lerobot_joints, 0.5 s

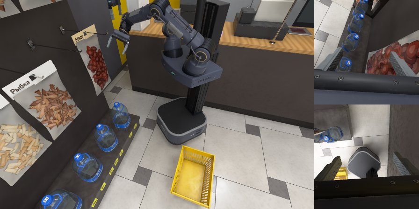R joints 14 12 -24 69 -11 87 7, 379 -523 1149, 0 0 -100, -71 -71 0, 110. L joints -52 69 11 61 -71 84 -36, 505 -181 1036, 66 39 -65, 73 -55 41, 100. Torso joints 535. Camera 665 821 1492, -29 -63 -72, -90 44 -2
{"right_j1.pos": 13.6, "right_j2.pos": 12.4, "right_j3.pos": -24.4, "right_j4.pos": 69.3, "right_j5.pos": -10.8, "right_j6.pos": 87.1, "right_j7.pos": 7.4, "right_grip.pos": 100, "left_j1.pos": -52.4, "left_j2.pos": 68.6, "left_j3.pos": 11.2, "left_j4.pos": 60.8, "left_j5.pos": -71.4, "left_j6.pos": 84.3, "left_j7.pos": -35.9, "left_grip.pos": 91, "t1.pos": 534.7}

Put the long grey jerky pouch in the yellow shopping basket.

{"right_j1.pos": 13.6, "right_j2.pos": 12.4, "right_j3.pos": -24.4, "right_j4.pos": 69.4, "right_j5.pos": -10.8, "right_j6.pos": 87.1, "right_j7.pos": 7.4, "right_grip.pos": 100, "left_j1.pos": -58.9, "left_j2.pos": 78.2, "left_j3.pos": 9.1, "left_j4.pos": 46.2, "left_j5.pos": -78.9, "left_j6.pos": 80.0, "left_j7.pos": -54.1, "left_grip.pos": 91, "t1.pos": 534.7}
